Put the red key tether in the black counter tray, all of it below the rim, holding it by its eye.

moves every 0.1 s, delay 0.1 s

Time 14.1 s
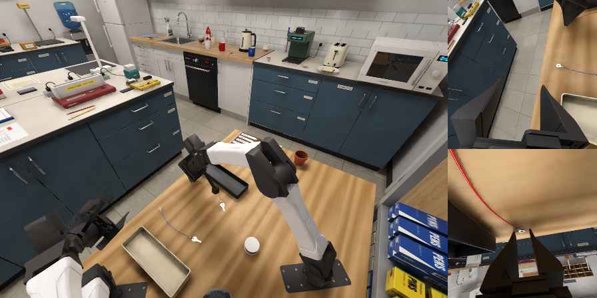C541 R464660384450579534445501416027 L413636335500559581571557458075

hold
hold
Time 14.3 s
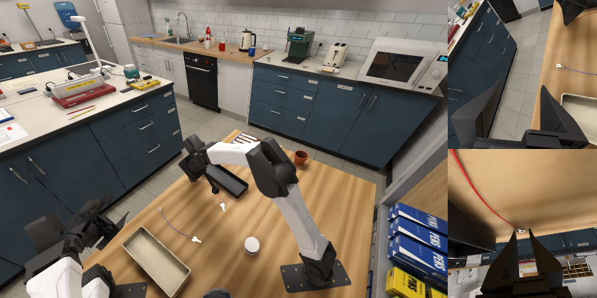C541 R464660384450579535445501417024 L413636335500559581571557458075

R504520493497498498497
hold
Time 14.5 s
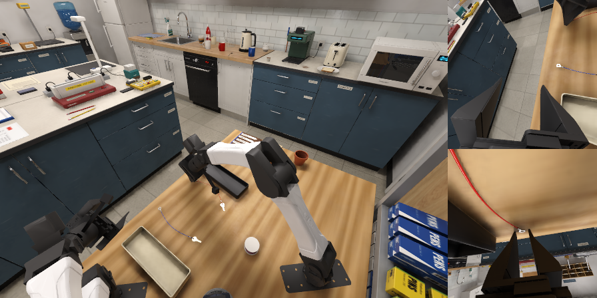C541 R464660384450579535445501417021 L413636335500559581571557458075

R504520493497498497497
hold
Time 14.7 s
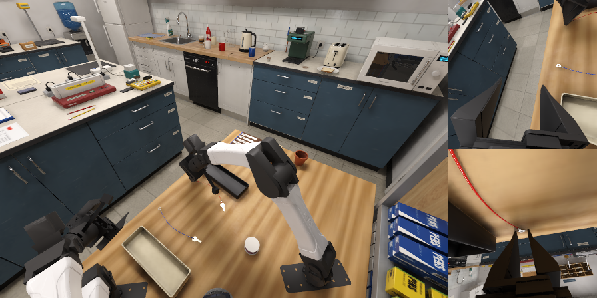C541 R464660384449579535445501417018 L413636335500559581571557458075

R504520493497498497497
hold
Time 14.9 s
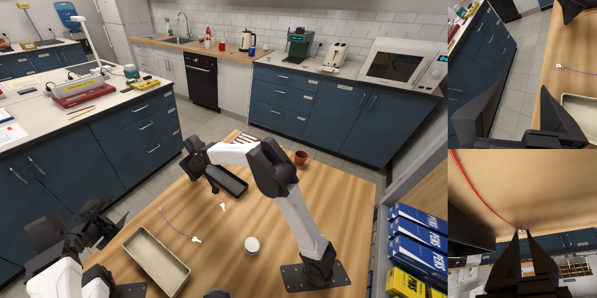C541 R464660384449579535445501417015 L413636335500559581571557458075

R505520493497498497497
hold
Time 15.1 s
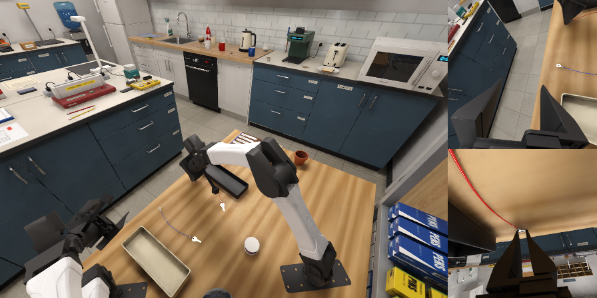C541 R464660384449579535445502417012 L413636335500559581571557458075

R505520493497498497497
hold
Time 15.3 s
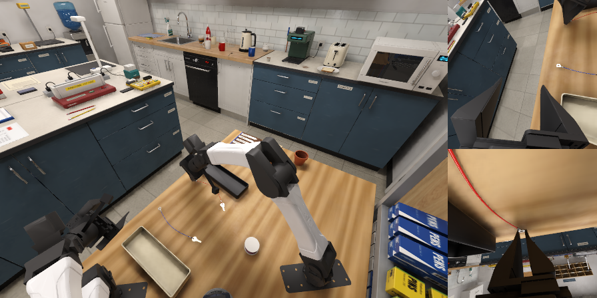C541 R463660384449579535445501417011 L413636335500559581571557458075

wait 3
R504500496498500499500
R504479500499503501500
R507461502501505502500
R510443502502506503500
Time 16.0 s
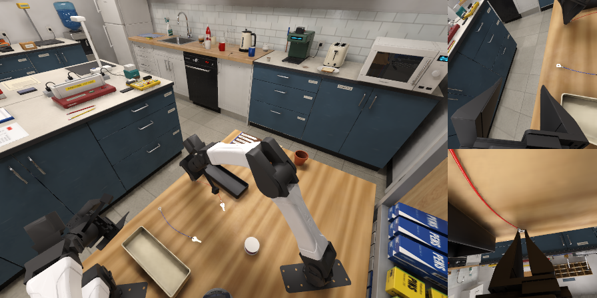C541 R464660384449579535445501417011 L413636335500559581571557458075

R514426499502506503500
R516411498504507505500
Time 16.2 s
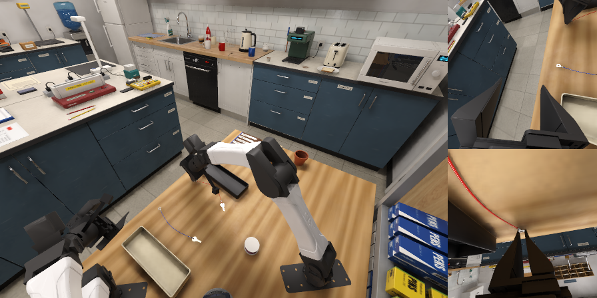C541 R466658383451580535443501418011 L413636335500559581571557458075

R519402495504507505500
R525401490503508504500
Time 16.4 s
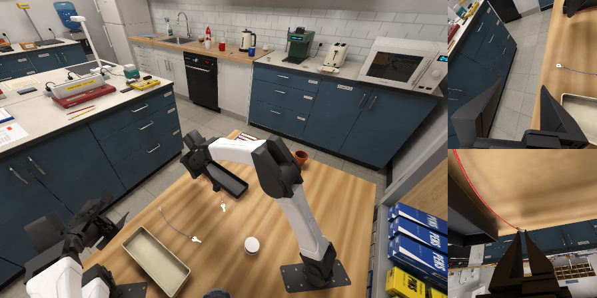C541 R467648383450578537442501419011 L413636335500559581571557458075

R531406486501508502500
R538411482499509501500
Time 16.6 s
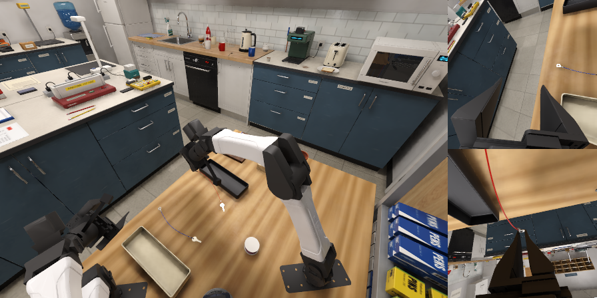C541 R469632382448576540440501420011 L413636335500559581571557458075

R547418479498510500500
R555425478498511499500
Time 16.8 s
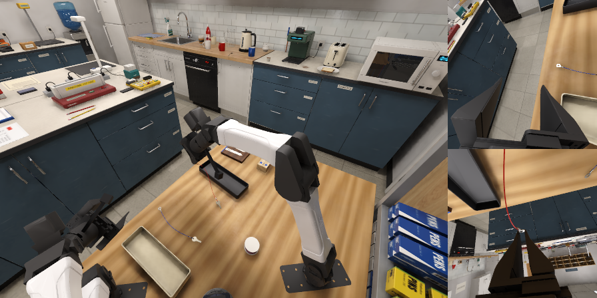C541 R473621380448575542438501422011 L413636335500559581571557458075

R562433482498512499500
R565442488499513499500
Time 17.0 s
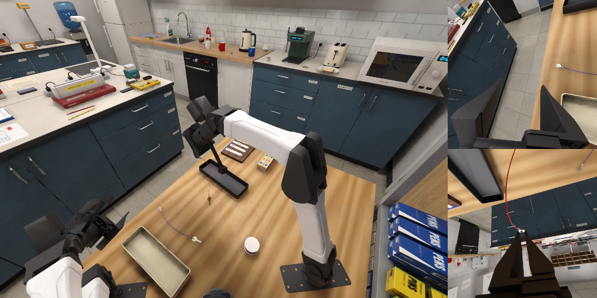C541 R478614378450575543436500424011 L413636335500559581571557458075

R563451494499513499500
R558461498499513499500
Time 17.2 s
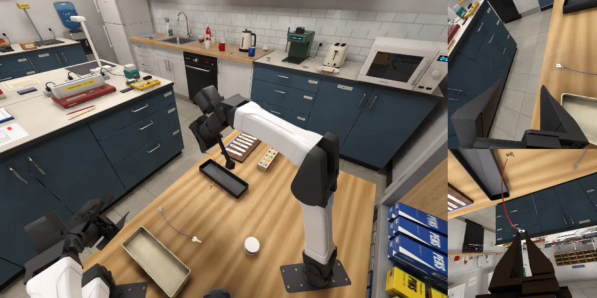C541 R485606377452575545432500427011 L413636335500559581571557458075

R551477500497510498500
R543491501496507498500
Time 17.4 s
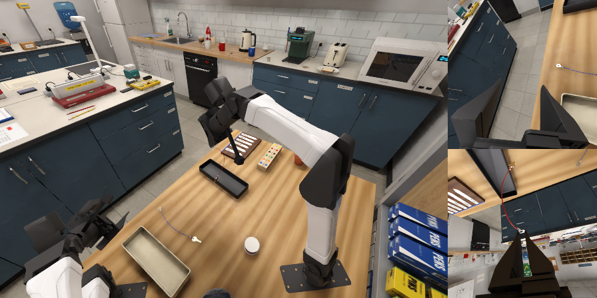C541 R495601378455576548427501432011 L413636335500559581571557458075

R536499502497505498500
R528501504498503499500
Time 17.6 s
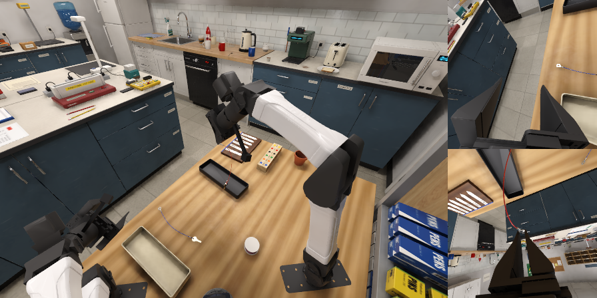C541 R500601380458577548424500435011 L413636335500559581571557458075

R520501500
hold
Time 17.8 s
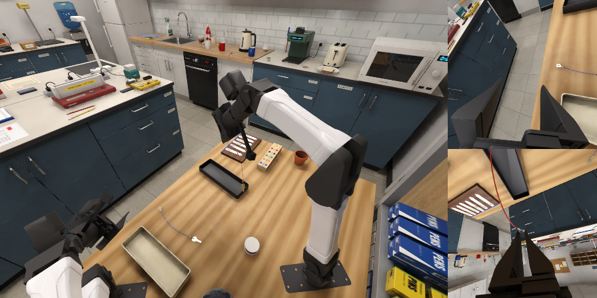C541 R503602380460578548423500436011 L413636335500559581571557458075

R506496496
hold
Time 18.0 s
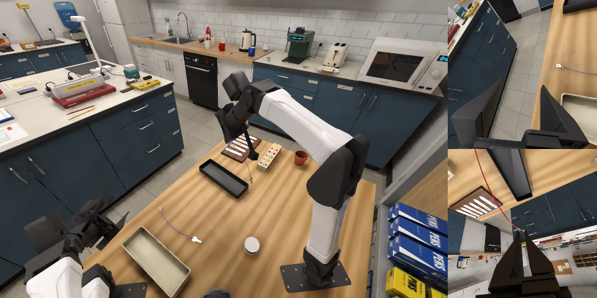C541 R504603381461578548423500437011 L413636335500559581571557458075

hold
R503493496501499501500
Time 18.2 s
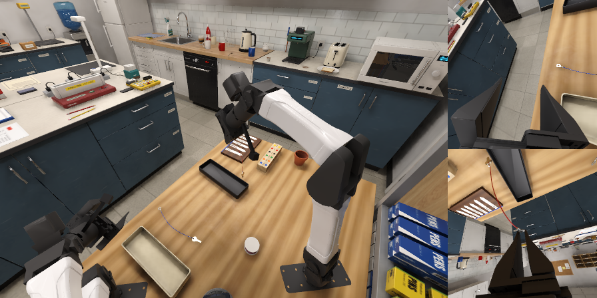C541 R504603381460578548423500436011 L413636335500559581571557458075

hold
hold
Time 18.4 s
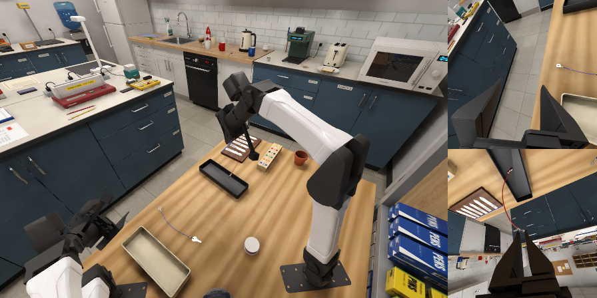C541 R504603381460578548423500436011 L413636335500559581571557458075

hold
hold
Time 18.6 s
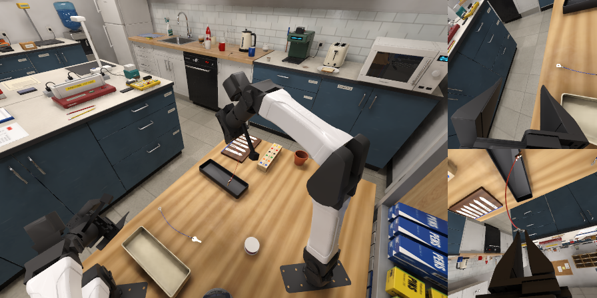C541 R504603381460578548423500436011 L413636335500559581571557458075

hold
hold
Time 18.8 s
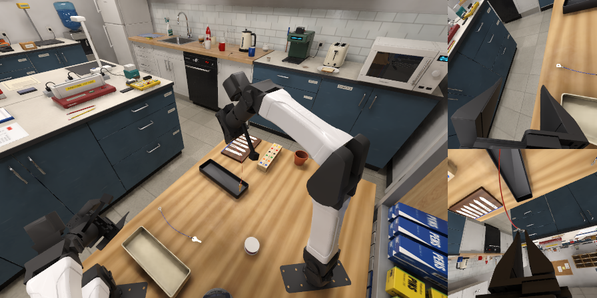C541 R504603381460578548423500436011 L413636335500559581571557458075

hold
hold
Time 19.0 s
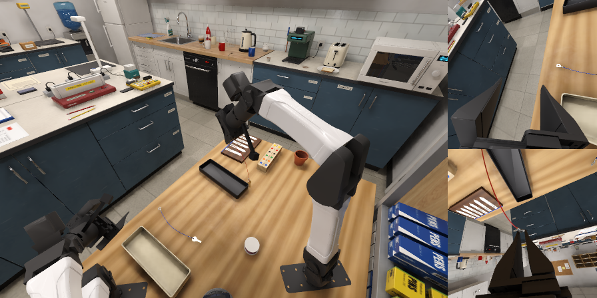C541 R504603381460578548423500436011 L413636335500559581571557458075

hold
hold
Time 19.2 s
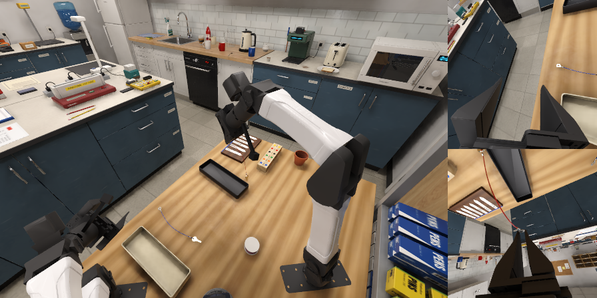C541 R504603381460578548423500436011 L413636335500559581571557458075

hold
hold
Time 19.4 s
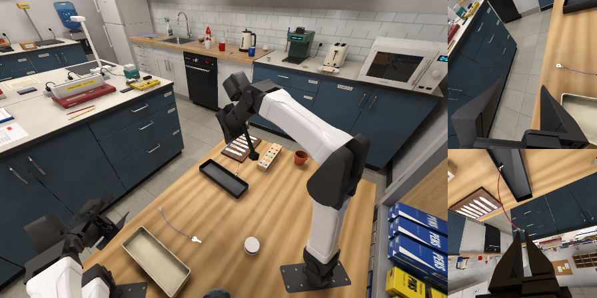C541 R504603381460578548423500436011 L413636335500559581571557458075

hold
hold
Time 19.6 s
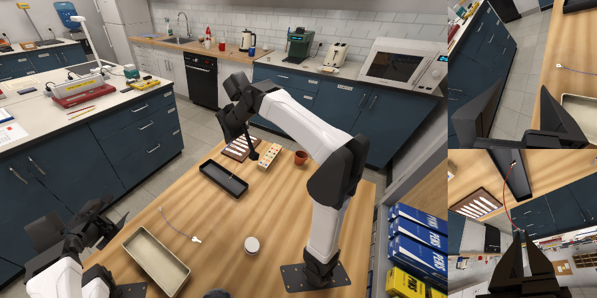C541 R504603381460578548423500436011 L413636335500559581571557458075

hold
hold
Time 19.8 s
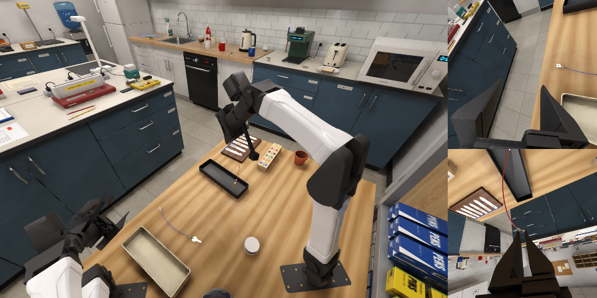C541 R504603381460578548423500436011 L413636335500559581571557458075

hold
hold
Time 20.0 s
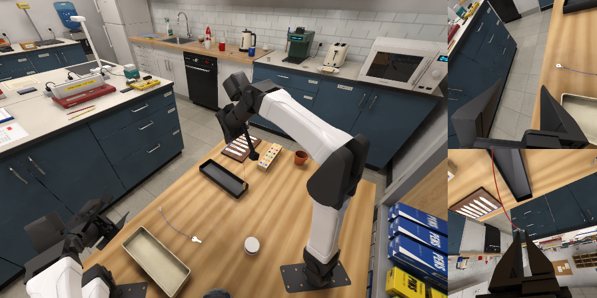C541 R504603381460578548423500436011 L413636335500559581571557458075

hold
hold
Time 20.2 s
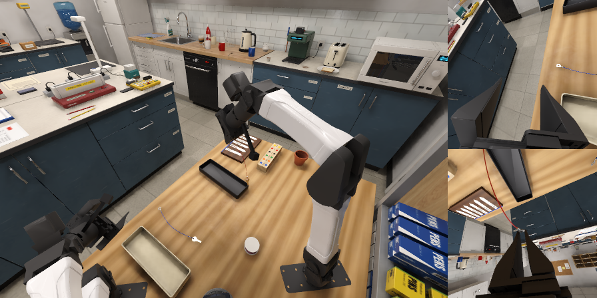C541 R504603381460578548423500436011 L413636335500559581571557458075

hold
hold
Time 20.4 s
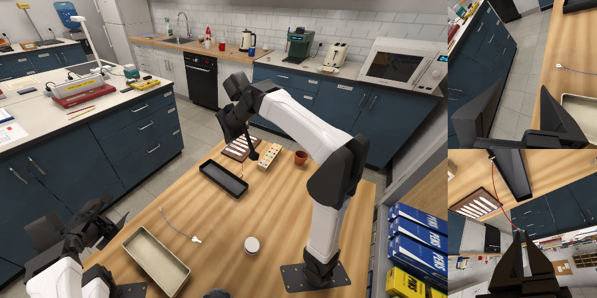C541 R504603381460578548423500436011 L413636335500559581571557458075

hold
hold
